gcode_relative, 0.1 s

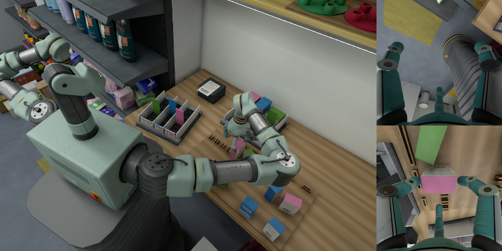R 465 -318 81, 0 -1 -100, -63 77 0, 82, tips 0 -49 146, 43 24 146, -43 24 147. L 272 400 205, 0 0 -100, 68 -74 0, 142, tips 0 82 147, 71 -41 147, -71 -41 147. Base. Camera -200 -450 929, 57 32 -75, 50 -87 1

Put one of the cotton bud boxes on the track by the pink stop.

T1 G91 G1 X0.0 Y0.0 Z0.0 A0.0 B0.0 C0.0 S58.5
T1 M100 (thumb) 0.0 2.4 0.1
T1 M100 (index) -2.1 -1.3 0.0
T1 M100 (middle) 2.0 -1.3 0.0
